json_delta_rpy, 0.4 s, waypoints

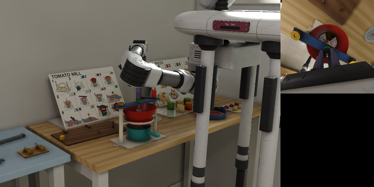R 527 99 215, 0 1 -100, 66 -75 0, 21. Base. Camera -654 1184 622, 71 -66 -24, -68 -74 1

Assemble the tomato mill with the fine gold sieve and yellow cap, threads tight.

{"arm": {"position": {"x": 0.1, "y": 0.0, "z": -0.1}, "rotation": {"roll": 0.0, "pitch": 0.0, "yaw": -0.5}, "grip": 0.37}}
